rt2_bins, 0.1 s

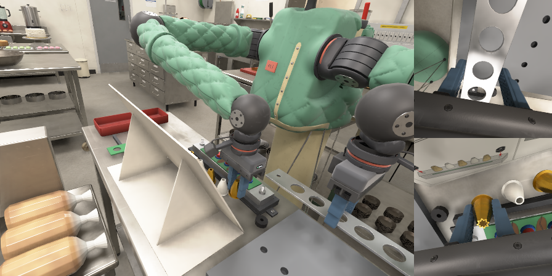R 567 288 895, 0 0 -100, 3 -100 0, 28. L 490 496 964, 0 0 -100, 100 5 0, 52. Camera 889 601 1273, -50 -73 -47, -84 53 7

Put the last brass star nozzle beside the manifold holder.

0 128 128 120 128 128 128 201 128 128 128 128 128 128 159
